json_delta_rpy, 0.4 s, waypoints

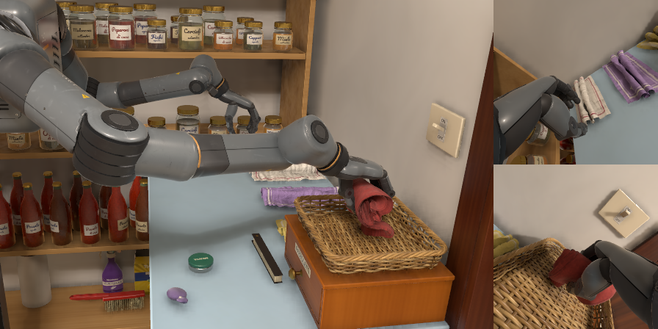R 750 -245 182, 27 4 -96, 95 17 28, 22, tips 17 28 124, 25 66 125, 6 66 125, -14 61 121. L 596 354 151, 8 0 -100, -99 -13 -8, 42, tips 16 -17 123, 26 -75 125, 6 -76 125, -15 -76 121. Base. Camera 342 -1144 630, 17 92 -36, 99 -16 4

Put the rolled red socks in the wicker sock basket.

{"right": {"position": {"x": -2.1, "y": -0.1, "z": -2.4}, "rotation": {"roll": 0.1, "pitch": 0.8, "yaw": 0.0}, "grip": 0.20, "thumb": {"thumb_x": 0.3, "thumb_y": 1.5, "thumb_z": -0.2}, "index": {"index_x": 0.0, "index_y": -1.4, "index_z": -0.5}, "middle": {"middle_x": 0.0, "middle_y": -0.7, "middle_z": -0.6}, "ring": {"ring_x": -0.2, "ring_y": 0.3, "ring_z": 0.0}}, "left": {"position": {"x": -0.1, "y": 0.1, "z": 0.0}, "thumb": {"thumb_x": 0.1, "thumb_y": -0.3, "thumb_z": 0.8}, "index": {"index_x": -0.3, "index_y": -0.1, "index_z": 0.0}, "middle": {"middle_x": 0.0, "middle_y": 0.6, "middle_z": -0.1}, "ring": {"ring_x": 0.3, "ring_y": 0.4, "ring_z": 0.0}}, "base": {"forward": 0.1, "left": 0.0, "turn_left": 0.0}}
